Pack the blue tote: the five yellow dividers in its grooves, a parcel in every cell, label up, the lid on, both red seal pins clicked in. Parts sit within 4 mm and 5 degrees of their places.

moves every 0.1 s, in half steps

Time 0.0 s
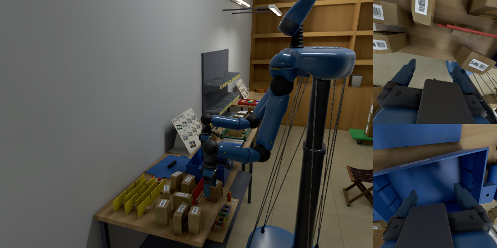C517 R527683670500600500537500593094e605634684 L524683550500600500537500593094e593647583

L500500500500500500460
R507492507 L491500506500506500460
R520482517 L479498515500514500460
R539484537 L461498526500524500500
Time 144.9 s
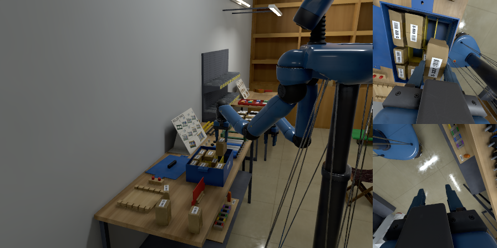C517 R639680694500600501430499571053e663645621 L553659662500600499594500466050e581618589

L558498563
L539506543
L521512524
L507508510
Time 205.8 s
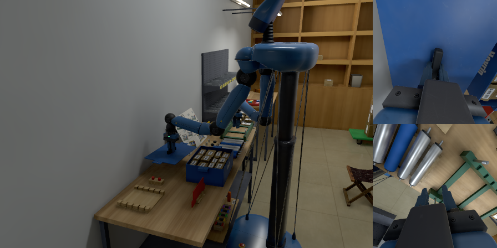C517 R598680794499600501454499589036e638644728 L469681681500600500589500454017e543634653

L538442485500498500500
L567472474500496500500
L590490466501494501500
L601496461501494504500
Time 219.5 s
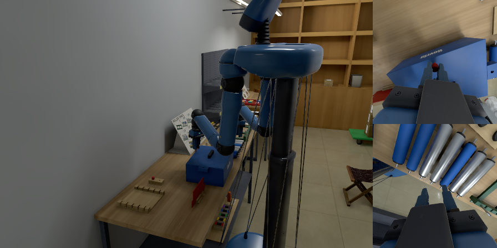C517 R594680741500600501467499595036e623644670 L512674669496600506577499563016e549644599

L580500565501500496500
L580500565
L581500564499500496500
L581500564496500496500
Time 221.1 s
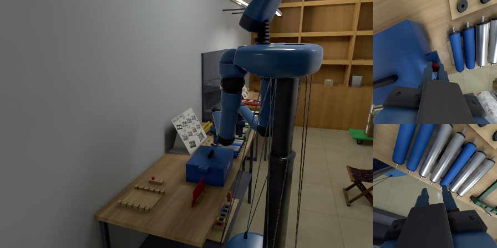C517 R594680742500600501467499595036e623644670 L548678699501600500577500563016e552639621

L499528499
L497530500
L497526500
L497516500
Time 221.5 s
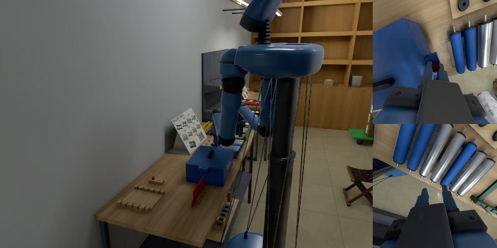C517 R594680741500600502467498595036e623644670 L548681698500600501577499563016e552639621

L497508500
L497500500
L497498500
hold
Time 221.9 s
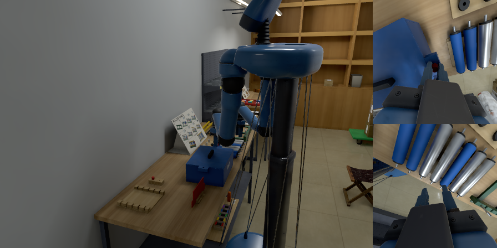C517 R594680742500600501467499595036e623645670 L548681698501600500577500563016e552639620

hold
L497496500500500500511
hold
hold
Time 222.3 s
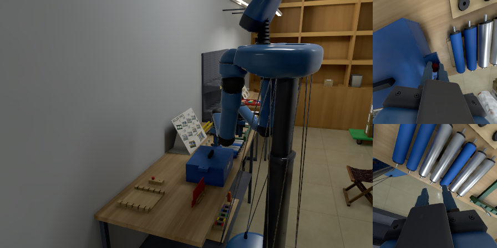C517 R594680742500600501467499595036e623644670 L548681699501600500577499563021e552639620

hold
L499496499
L500478500
L497460497500500500505
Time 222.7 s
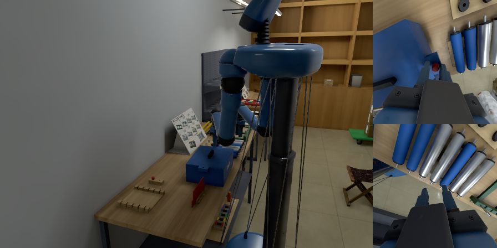C517 R594680741500600501467499595036e623644670 L548679698501600500577500563027e552639621

L475470483501500501500
L448490467504500501500
L427500451504500501500
L415500443504500501500
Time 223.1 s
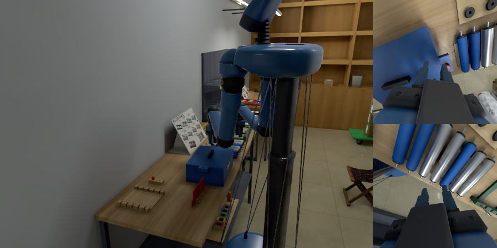C517 R594680742500600501467499595036e623644670 L538675692500600502577499563032e550641615

L410500442504500501500
L410500442503500503500
L412500443501500504500
L412500443
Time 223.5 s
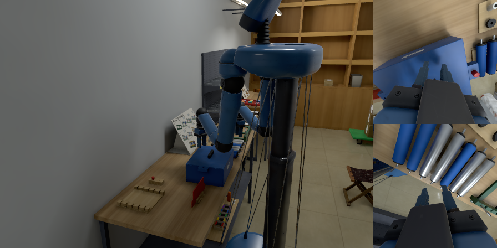C517 R594680741500600501467499595036e623644670 L518675678499600505577498563032e547643606

L410500442500500503500
L410500442
L409500443499500504500
L409500443
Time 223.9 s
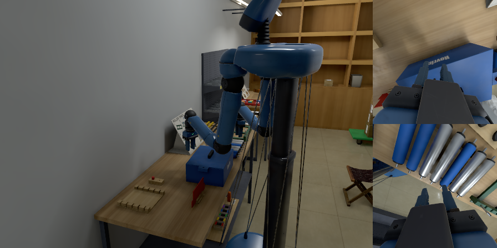C517 R594680741500600501467499595036e623644670 L498675665497600505577499563032e544643602

L409500443497500503500
L409500443496500501500
L410500442
L410500442496500499500
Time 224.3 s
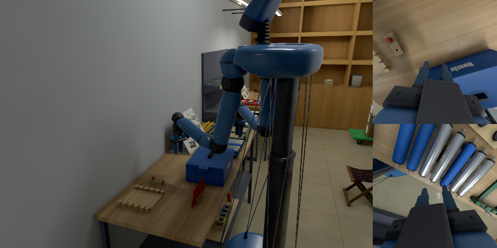C517 R594680741500600501467499595036e623644670 L480675654497600504577500563032e538642602

L408500442494500497500
L409500443496500499500
L409500443497500497500
L410504445497500497500
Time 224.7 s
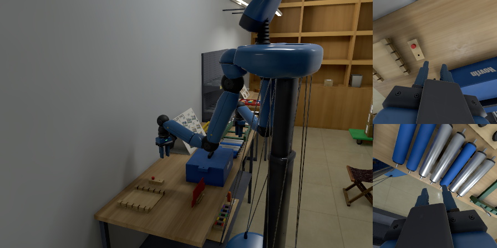C517 R594680741500600501467499595036e623644670 L458675639500600501577499563032e526639603

L417522446
L427546454
L451572470
L476588484
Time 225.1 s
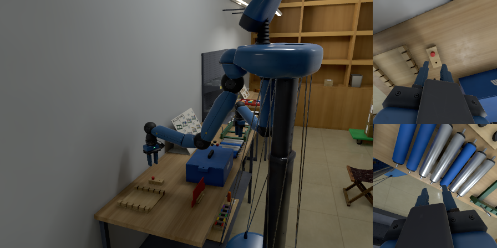C517 R594680741500600501467499595036e623644670 L442685629501600500578499563032e517635602

L492576494
L499550501
L503524503
L501508501
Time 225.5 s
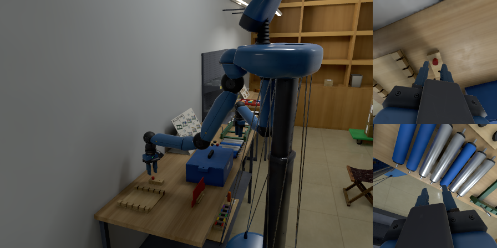C517 R594680741500600501467499595036e623644670 L441697628500600500578500563032e516635602

hold
hold
L503514500500500500497
L506530500
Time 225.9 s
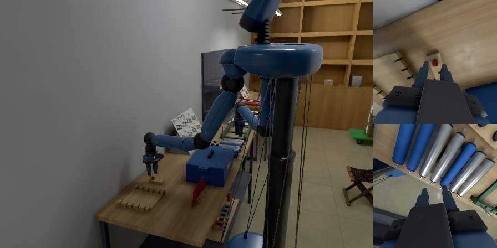C517 R594680741500600501467499595036e623644670 L441700628500600500578500563032e516635602

L503538500
L500534500
L500520500
hold
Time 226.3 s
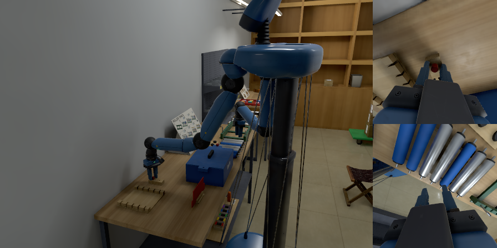C517 R594680741500600501467499595036e623644670 L442706628500600500578500563029e516635602

hold
L500498500500498500471
hold
hold
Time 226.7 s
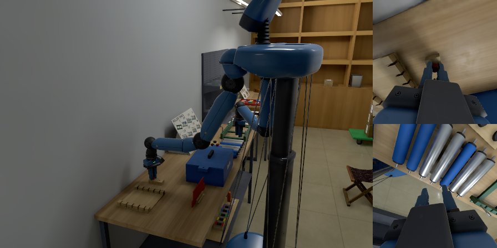C517 R594680741500600501467499595036e623644670 L442706628500600500577500564016e516635602

hold
L500496500
L501480499
L501460499
L500438500
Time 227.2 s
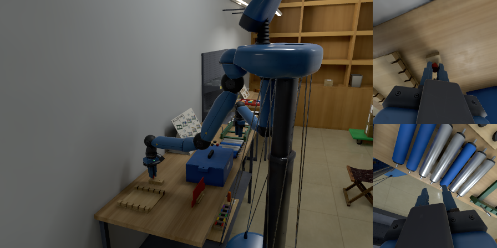C517 R594680741500600501467499595036e623644670 L442702628500600500577500564016e517635602

L500420500
L501408499
L506406500
L524422496
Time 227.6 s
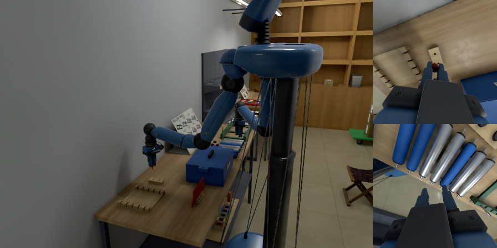C517 R594680741500600501467499595036e623644670 L442682628500600500577500564016e517635602

L548444492500502500500
L574470487501502504500
L595490483503500509500
L604498480504500510500
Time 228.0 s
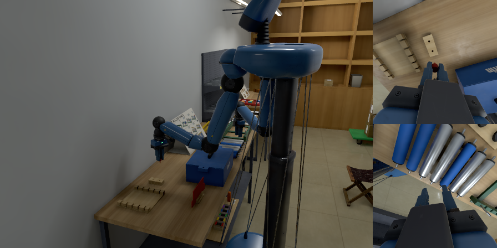C517 R594680742500600501467499595036e623644670 L457674626496600501577502563016e530641598

L604500480504500507500
L602502482503500503500
L599502485501500501500
L599502485501500499500
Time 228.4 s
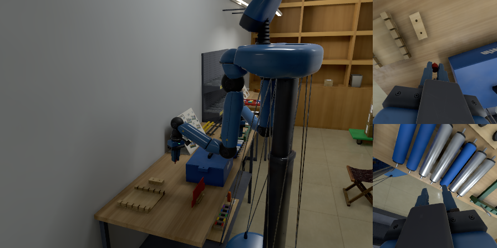C517 R594680741500600501467499595036e623644670 L480673622491600504577505563016e553644590

L598502483500500497500
L598502483499500496500
L598500483499500493500
L596500485497500491500
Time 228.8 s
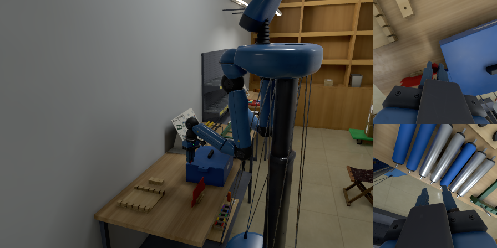C517 R594680741500600501467499595036e623644670 L502674618494600503577503564016e571642579

L589500486497500491500
L569500488497500494500
L545500492499500496500
L521502496
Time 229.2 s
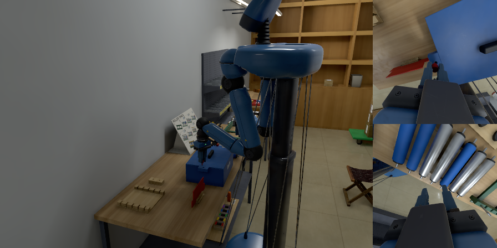C517 R594680741500600501467499595036e623644670 L518673616498600501577501564016e580639570

hold
L500500500499500499500
hold
hold
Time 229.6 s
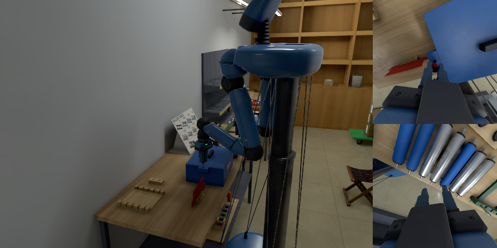C517 R594680741500600501467499595036e623644670 L519674616499600501577500564016e580638569

L500514500
L499526501499500499500
L500528500
L500526500
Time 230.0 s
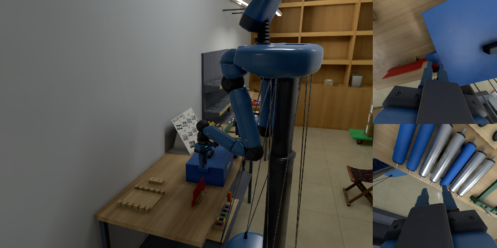C517 R594680741500600501467499595036e623644670 L518677616500600500577500564016e580638569

L500528500
L499528501
L499524501
L499514501
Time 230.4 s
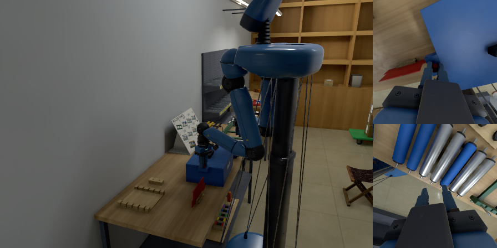C517 R594680741499600501467498595036e623644670 L519681616499600500577501564016e581638568

L499506501
L499498501
L499496501
hold
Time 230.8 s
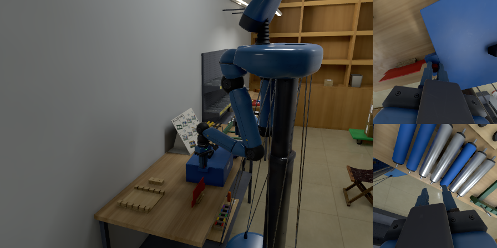C517 R594680741500600501467499595036e623645670 L519681616500600500577500563016e581638568

hold
L499496501500500500511
hold
hold
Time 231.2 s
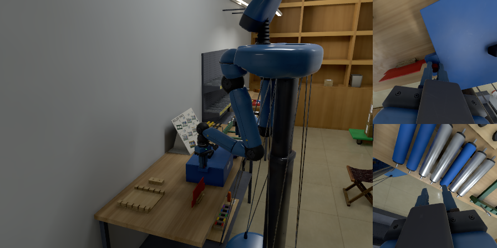C517 R594680741500600501467499595036e623644670 L519681616500600500577500564016e581638569

hold
hold
hold
L501496499
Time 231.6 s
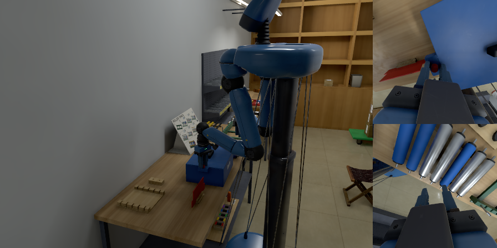C517 R594680742500600501467499595036e623644670 L518681616500600500577500564027e581638569

L501478499
L497458503501500501540
L481450515507500507540
L463452528510500513540
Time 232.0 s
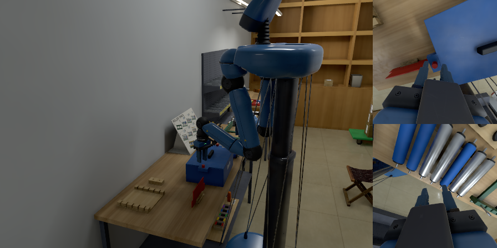C517 R594680741500600501467499595036e623644670 L516672618496600503577501564039e579639570

L451456536512500516538
L448460539512500516500
L457470533508500511500
L471482522506500509500
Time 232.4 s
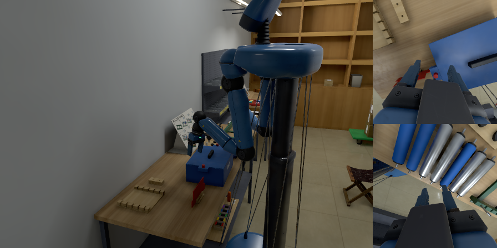C517 R594680741500600501467499595036e623644670 L505664626486598511577504564070e571642576

L486492511
hold
hold
hold
